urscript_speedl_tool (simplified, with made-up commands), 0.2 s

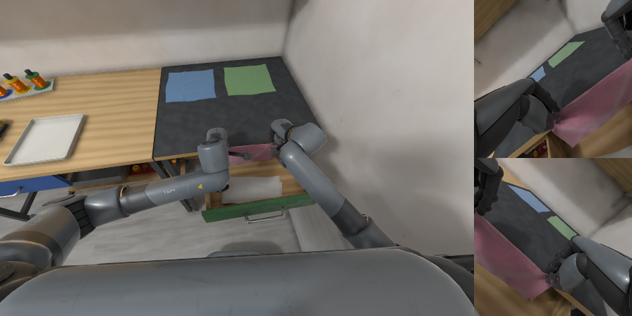R 140 545 433, -5 98 20, -25 -20 95, 0, tips 15 35 123, 24 48 124, 6 46 123, -14 43 56. L -55 545 398, -2 98 21, 9 21 -97, 0, tips 18 -39 122, 24 -53 125, 6 -46 123, -14 -43 56. Base. Head -3 57. Camera 1390, 0 84 54, 100 0 0

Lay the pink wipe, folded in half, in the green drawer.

right: speedl(in_tool([-0.003, -0.011, 0.016, 0.00, 0.00, 0.00]), a=5)
right: rq_move(255)
right: set_thumb([0.000, 0.000, 0.000])
right: set_index([0.000, 0.000, 0.000])
right: set_middle([0.000, 0.000, 0.000])
right: set_ring([0.000, 0.000, 0.000])
left: speedl(in_tool([0.000, 0.011, 0.017, 0.00, 0.00, 0.00]), a=5)
left: rq_move(255)
left: set_thumb([0.000, 0.000, 0.000])
left: set_index([0.000, 0.000, 0.000])
left: set_middle([0.000, 0.000, 0.000])
left: set_ring([0.000, 0.000, 0.000])
set_base([0.000, 0.000, 0.00])
set_head([0.00, 0.00])
